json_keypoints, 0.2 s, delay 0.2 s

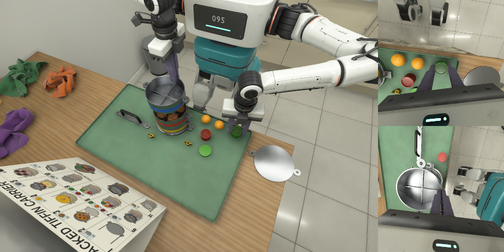R 389 -57 205, 0 0 -100, -100 -1 0, 3. L 398 205 29, 0 0 -100, -29 96 1, 40. Base. Camera 782 253 679, -42 -30 -85, -47 88 -7
{"right": {"points": [389.6, -57.1, 324.6, 401.1, -57.3, 204.6, 377.6, -57.4, 204.7]}, "left": {"points": [398.6, 204.5, 149.1, 389.5, 233.7, 29.2, 406.8, 176.4, 28.9]}, "base": [0.0, 0.0, 0.000]}

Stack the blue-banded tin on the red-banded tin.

{"right": {"points": [389.0, -57.3, 317.5, 399.5, -56.9, 197.6, 379.2, -57.0, 197.5]}, "left": {"points": [398.7, 204.6, 149.0, 390.2, 231.9, 29.1, 406.3, 178.3, 28.8]}, "base": [-0.1, 0.0, 0.000]}
